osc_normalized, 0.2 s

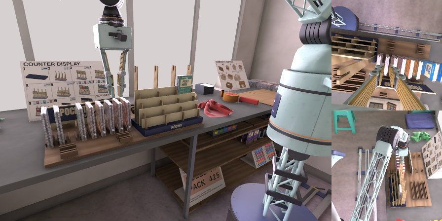R 750 490 181, 0 0 -100, 50 87 0, 20. Base. Camera 258 1009 354, 42 -84 -34, -89 -46 4

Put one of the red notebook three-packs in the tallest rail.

[0.003, -0.003, -0.061, 0.000, 0.000, 0.000, 0.77, 0.000, 0.000, 0.000]
